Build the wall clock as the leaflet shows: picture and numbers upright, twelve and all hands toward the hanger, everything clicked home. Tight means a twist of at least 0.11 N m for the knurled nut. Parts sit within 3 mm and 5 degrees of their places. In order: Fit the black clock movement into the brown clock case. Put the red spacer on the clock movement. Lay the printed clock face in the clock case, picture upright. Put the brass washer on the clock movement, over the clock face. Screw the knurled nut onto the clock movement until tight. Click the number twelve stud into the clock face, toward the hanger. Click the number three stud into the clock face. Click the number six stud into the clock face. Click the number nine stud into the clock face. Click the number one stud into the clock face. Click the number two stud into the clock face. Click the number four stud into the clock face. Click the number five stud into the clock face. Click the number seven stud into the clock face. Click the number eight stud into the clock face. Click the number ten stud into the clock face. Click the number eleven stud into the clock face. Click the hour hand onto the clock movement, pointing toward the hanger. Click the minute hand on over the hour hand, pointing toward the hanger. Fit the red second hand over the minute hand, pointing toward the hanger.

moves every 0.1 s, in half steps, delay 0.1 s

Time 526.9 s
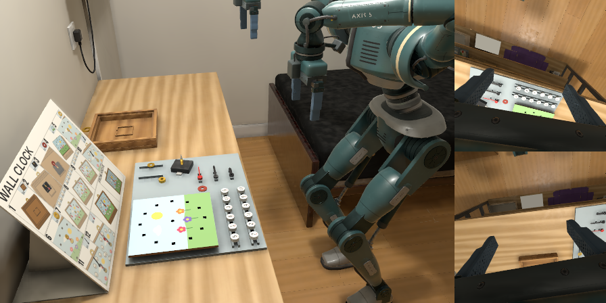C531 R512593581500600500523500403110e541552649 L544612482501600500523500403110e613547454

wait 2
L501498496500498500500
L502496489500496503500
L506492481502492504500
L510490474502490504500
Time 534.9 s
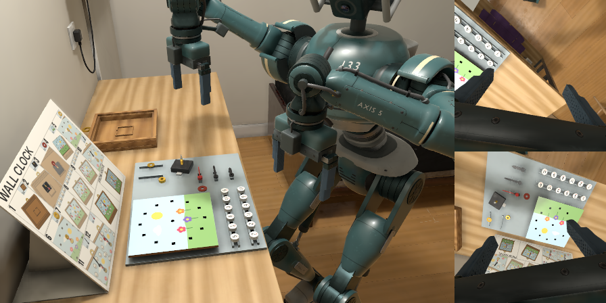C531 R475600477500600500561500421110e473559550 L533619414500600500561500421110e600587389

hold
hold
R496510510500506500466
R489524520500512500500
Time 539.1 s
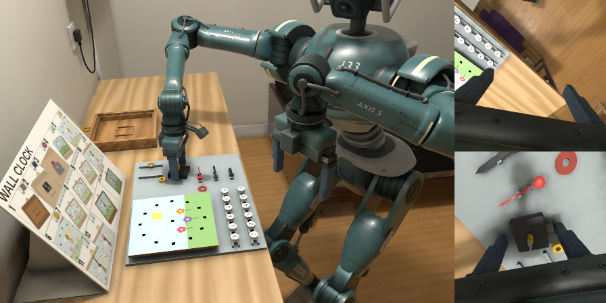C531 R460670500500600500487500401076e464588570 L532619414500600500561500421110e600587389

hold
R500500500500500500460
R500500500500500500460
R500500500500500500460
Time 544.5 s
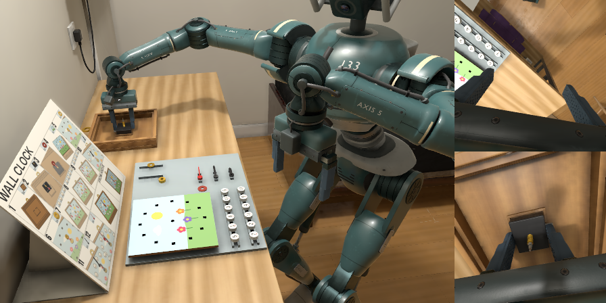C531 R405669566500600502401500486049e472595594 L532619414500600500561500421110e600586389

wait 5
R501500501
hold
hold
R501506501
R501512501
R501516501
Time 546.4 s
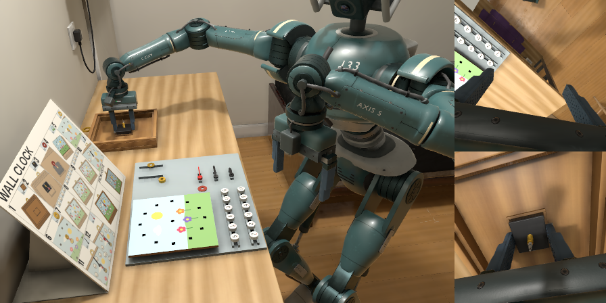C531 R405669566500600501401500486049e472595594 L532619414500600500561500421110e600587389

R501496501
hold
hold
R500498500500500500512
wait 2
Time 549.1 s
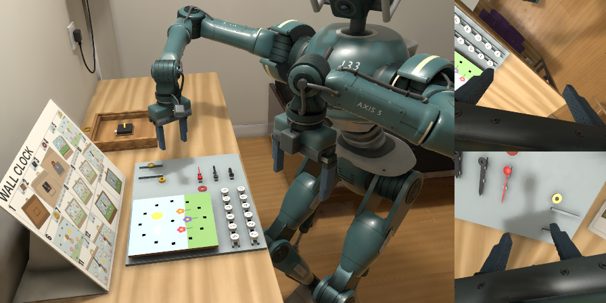C531 R461651502500600501425501433061e466581574 L533619414500600500561500421110e600587389

R586522400499474499500
R571536416499478499500
R553550437499482499500
R530552465497488500500e497516451
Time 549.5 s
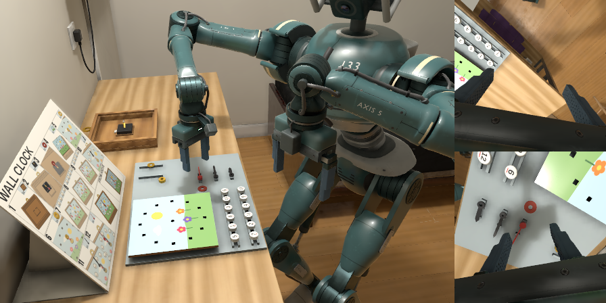C531 R476658484500600501437501422061e464582554 L533619414500600500561500421110e600587389

R512542484499492501500
R501524496
hold
R499502501499500499500
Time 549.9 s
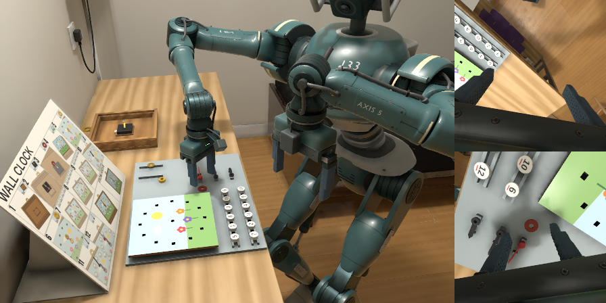C531 R478664482499600501440500420061e463584551 L532619414500600500561500421110e600586389

hold
R500500500
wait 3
R499500499
hold
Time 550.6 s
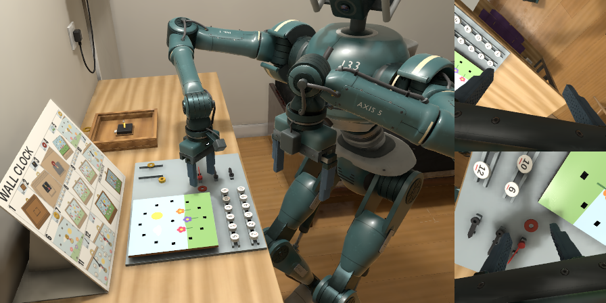C531 R478664482500600500440500420061e463584551 L533619414500600500561500421110e600586389

hold
hold
R500510500501500501477
R500522500
R499530501
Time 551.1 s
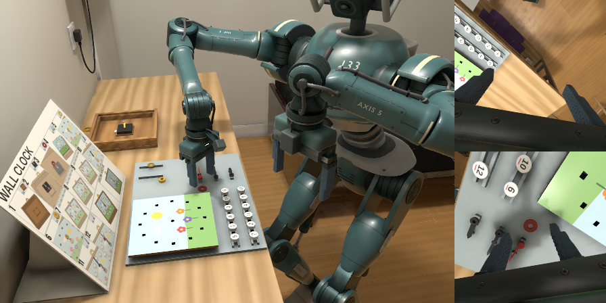C531 R478665482499600501440500420052e463585550 L533619414500600500561500421110e600586389

R497532500
R499528499
R501520499
R500510500
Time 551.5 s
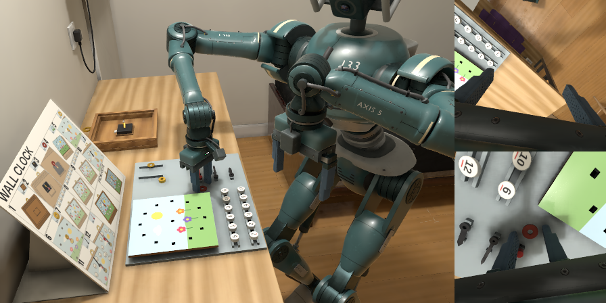C531 R478672482500600501440501420038e463588549 L532619414500600500561500421110e600586389

hold
hold
R499502501500500500462
hold
hold
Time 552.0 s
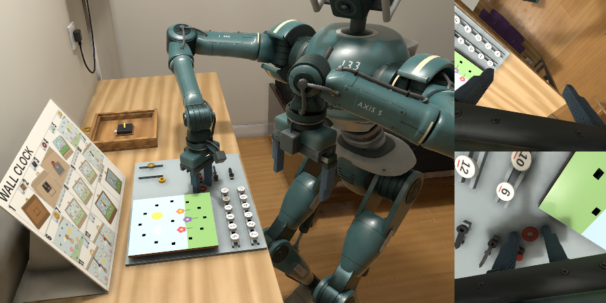C531 R478672482500600501440500420033e463588549 L533619414500600500561500421110e600586389

hold
hold
hold
hold
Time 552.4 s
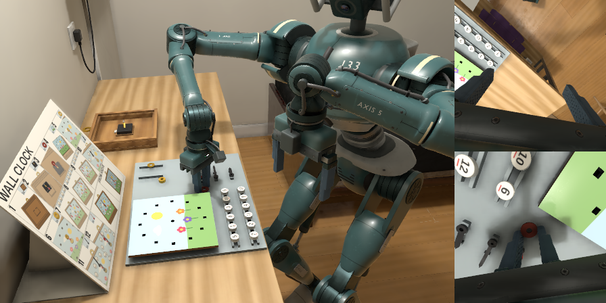C531 R478672482500600501440500420023e463588549 L533619414500600500561500421110e600586389

hold
R500502500500500500515
hold
hold
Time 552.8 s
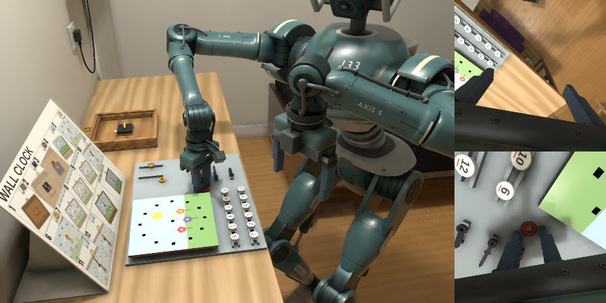C531 R477672482500600501440500420037e463588549 L533619414500600500561500421110e600586389

hold
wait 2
R504492498
R506484497
R505472494
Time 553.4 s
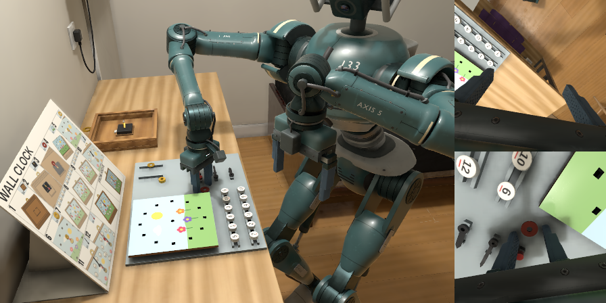C531 R478671482500600501440501420038e463588549 L532619414500600500561500421110e600586389

R505466494
R507468496
R506476497
R501486499
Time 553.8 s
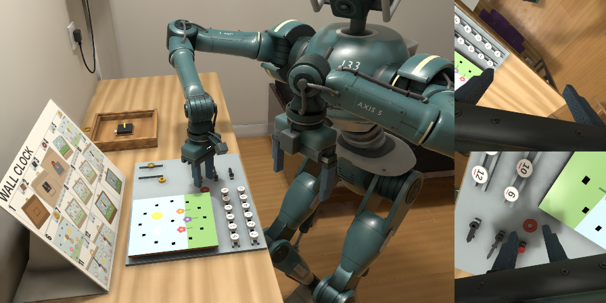C531 R479665481500600501440500420038e463585550 L533619414500600500561500421110e600586389

hold
R500500500
hold
R500502500
R500512500
R500522500
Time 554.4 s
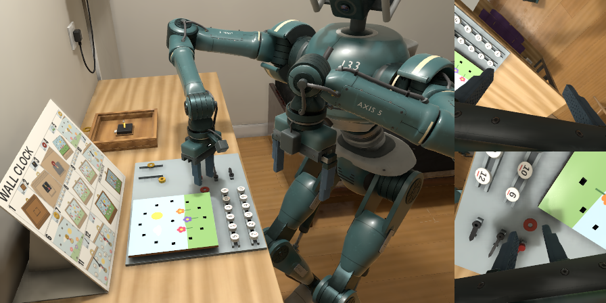C531 R479664481500600501440500420038e463585549 L533619414500600500561500421110e600586389

R501532499e500506492
R501534499e500510489
R500528500
R500520500
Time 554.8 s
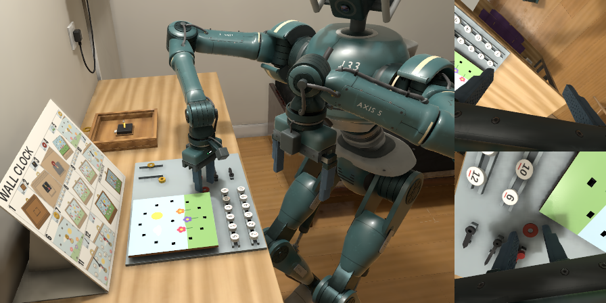C531 R479670481500600501440500420038e463587548 L533619414500600500561500421110e600586389

hold
hold
hold
R500502500500500500462
hold
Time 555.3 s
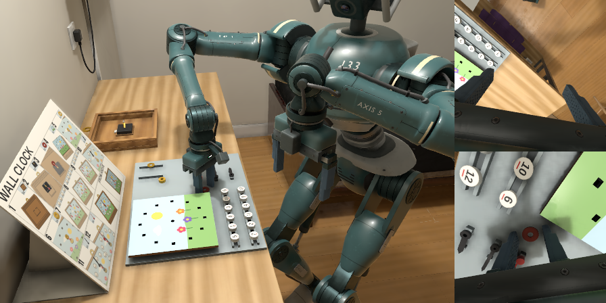C531 R479672481500600501440500420038e463588547 L533619414500600500561500421110e600586389

hold
hold
hold
hold
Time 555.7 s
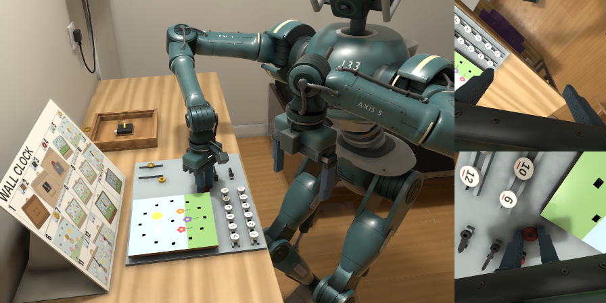C531 R480672481500600501440501420023e463588547 L533619414500600500561500421110e600586389

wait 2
R497486500
R497466503
R492438509
R482422522
R459422549
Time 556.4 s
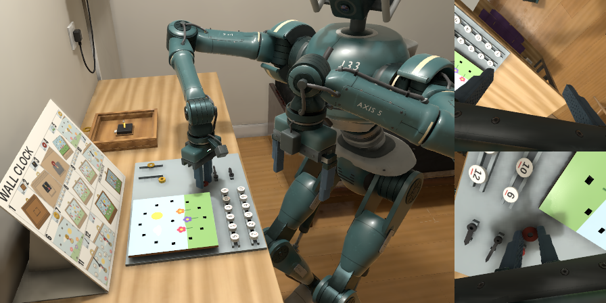C531 R478663482500600500440500420023e463583553 L533619414500600500561500421110e600586389

R436434574e509478596
R419458592e513492606
R414480600e518508604
R410494605
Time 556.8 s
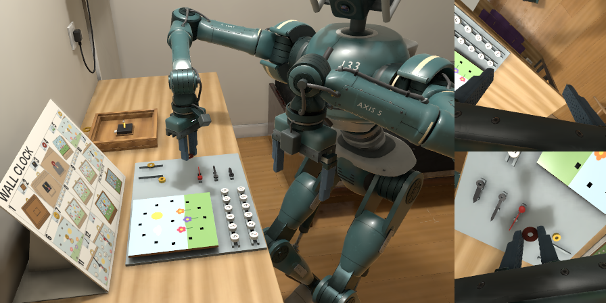C531 R464651498500600500440500420023e466582574 L533619414500600500561500421110e600587389

R410500605
R409500603
R410500602
R410500602e526514554
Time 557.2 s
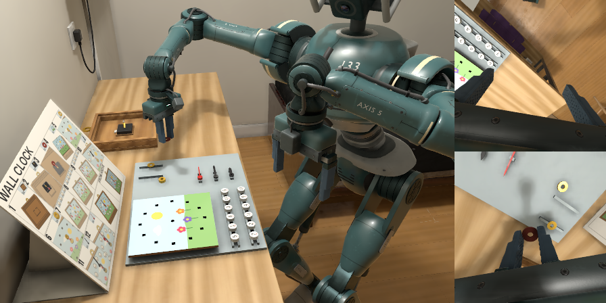C531 R446651520500600500440500420023e471587591 L533619414500600500561500421110e600587389

R410502605
R411500603
R411502603
R410502602
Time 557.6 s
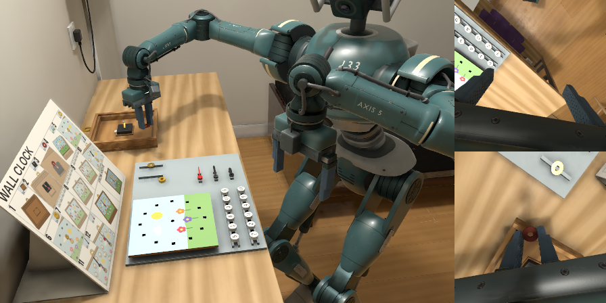C531 R429651539500600500440501420023e475590598 L533619414500600500561500421110e600587389

R413506599
R424514587
R436520571
R456526544e491496483
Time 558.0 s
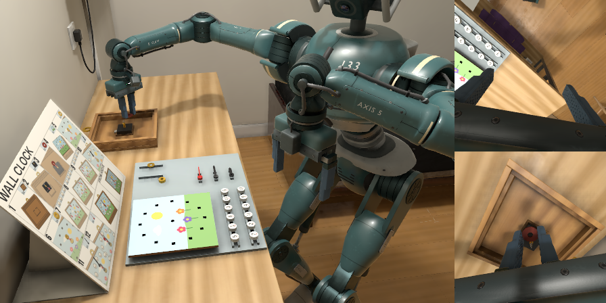C531 R410653562501600501440501420023e475592598 L532619414500600500561500421110e600587389

R475528521e491498486
R490518505
R499508501
hold
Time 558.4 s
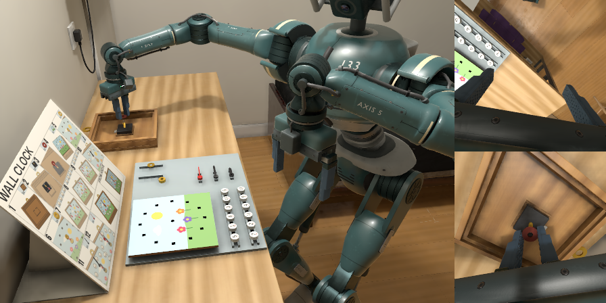C531 R406658566500600501440501420023e473592596 L532619414500600500561500421110e600586389

hold
R499504499
R497508500501500499500
R497520500
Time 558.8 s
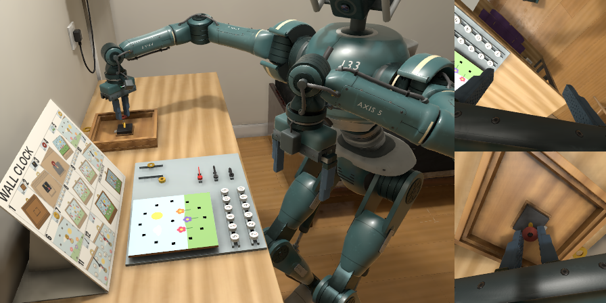C531 R406658566500600501440501420023e473592596 L533619414500600500561500421110e600586389

R500530500
R500526500
R500514500
hold
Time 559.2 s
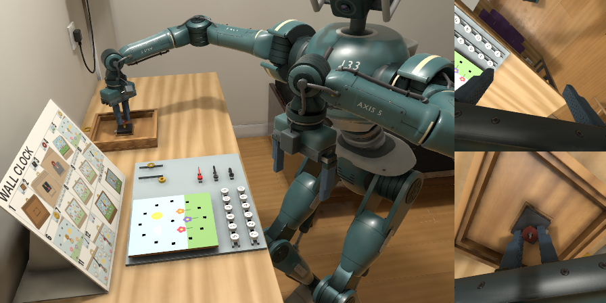C531 R405663566501600502440502420023e473593595 L533619414500600500561500421110e600586389

hold
R500502500
hold
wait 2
R500510500
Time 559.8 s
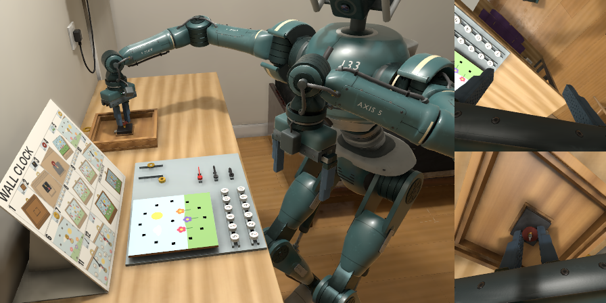C531 R405663566501600502440502420023e473593595 L533619414500600500561500421110e600586389

R500518500
R499520499
R499516499
hold
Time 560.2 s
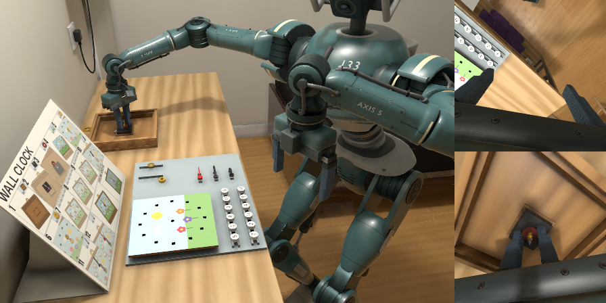C531 R405667566501600502440502420023e472594594 L533619414500600500561500421110e600586389

hold
hold
R499502501500500500515
hold
hold
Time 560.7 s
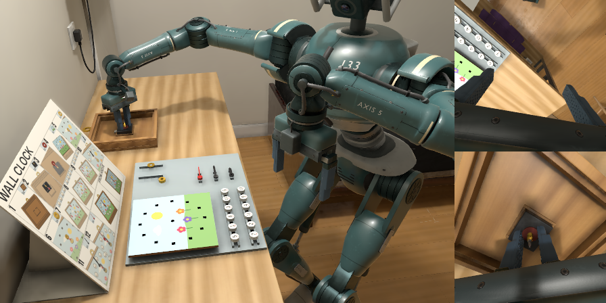C531 R405667566501600502440502420027e472595594 L533619414500600500561500421110e600586389

hold
hold
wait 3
R500484497 L484506499500522503460e494490503
R501464496499502501500 L467512500499544507460e489492503
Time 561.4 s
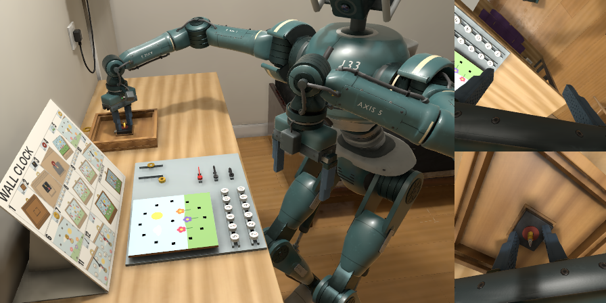C531 R405667566501600502440502420038e472594594 L532619414500600500560500420110e599586389

R505442489499514504500 L453518500496562510460e477500504
R516430474499528507500 L449520502496570510500e473512502
R533440438497548509500 L446522499493574510500e469514504
R551462408495566511500 L446522499492576512460e472514504
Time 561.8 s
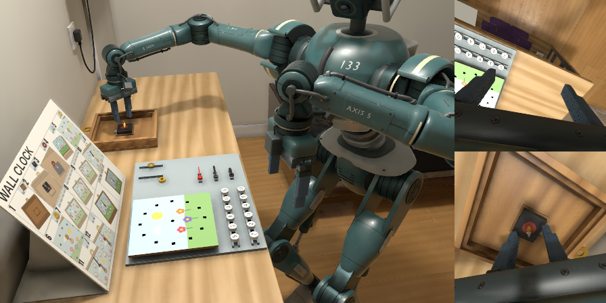C531 R408655562497600501430498429038e475592598 L523623414493600500519501402096e594587390

R559480391491576513500 L445524500490576510460e472516504
R563490386486578515500 L445522500489576512460e470514505
R563498386485578513500 L445522500488576510460e473516505
R563500386482576513500 L448524500486574512460e475512506
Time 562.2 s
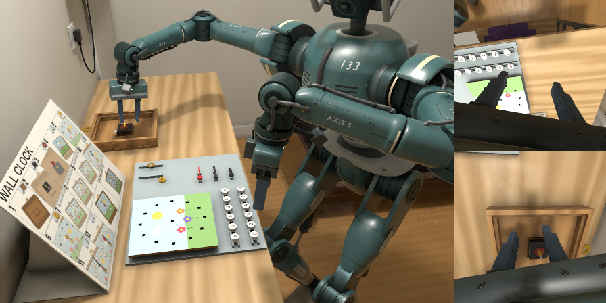C531 R420651539486599498404486475038e475589597 L511627414485599499464494407060e588590391

R563500386479576513500e479480458 L448524500485574510460e471522508
R564500385478576512500 L448524500485574510460
R563498383475576512500 L446524499482574510462
R563500386473574511500 L446526499479574511500
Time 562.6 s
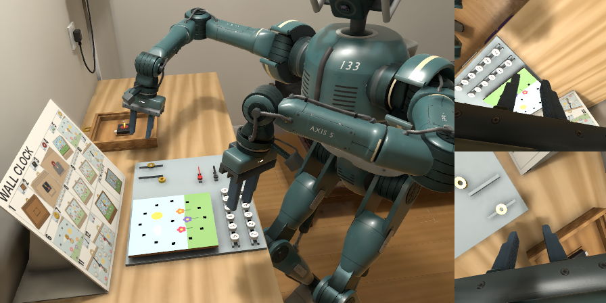C531 R433651515474596496408477531038e469585586 L500633414478597499423481439024e581595393

R563500386471572511500 L448526500479574511500
R563502386468572511500e477480399 L449528502478574509500
R561506385465572511500 L449528499476574511500
R559510391464570510500 L449526499475572509500
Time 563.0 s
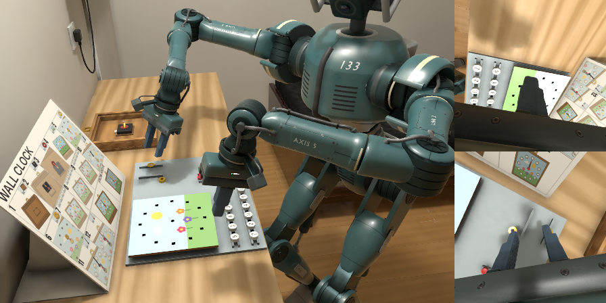C531 R446651491462592492438481576038e464582565 L489638414470595498405470491000e576598395

R554526405466562507500 L450528500473572511500e478508509
R541538424469552507500 L450530500472572509500
R524542454479538505500 L453532500471570511500
R509538481486524503500 L455534501469570509500
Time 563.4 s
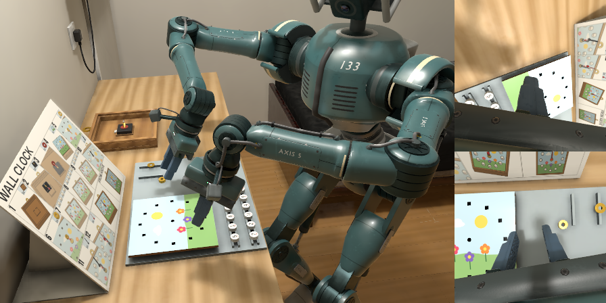C531 R456657472453588490476498597038e463586546 L478644414463593498417468545000e571600398

R501522496493510502500 L456536500466570510500
R500508500 L458538501466568510500
L465542500466568510500
R500500500500500500500 L470544500465566508500e489516509
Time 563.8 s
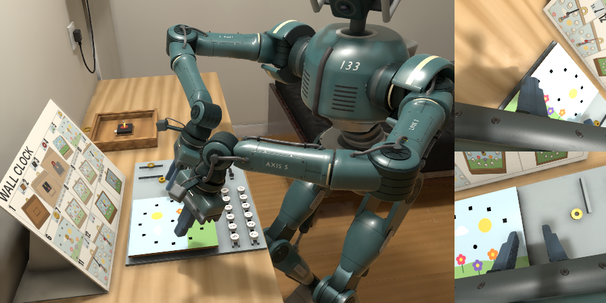C531 R457661471451587490483502599038e463588545 L469652414455589498452479585000e567605400

L479542499469554507500e492504506
L489536500478540506500e499504501
L497522500487522505500
hold
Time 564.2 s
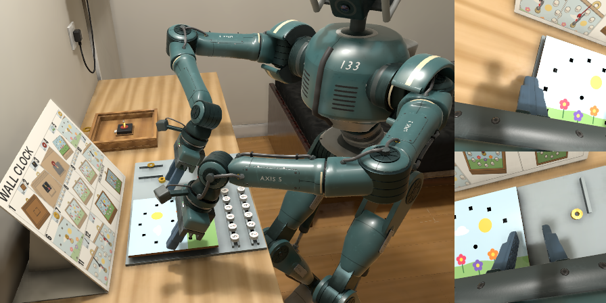C531 R457661471451587489483502599038e463588545 L465660414450587497487495599000e566606401

L500500500
hold
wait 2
R500502500500500500462 L499502501
R500506500 L499504501
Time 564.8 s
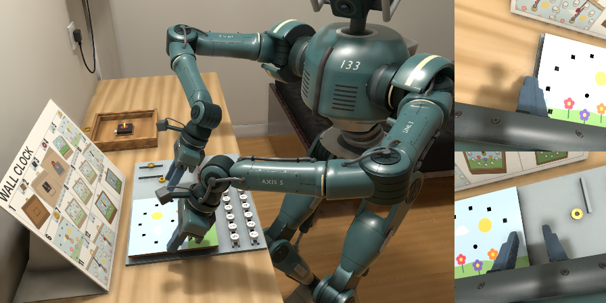C531 R457661471451587490483502599038e463588545 L465661414450586497487496599000e566606401

R500512500499500499500 L499508501
R501516499 L501510501
R500518497 L501514501500500497500
R500518497 L500514500
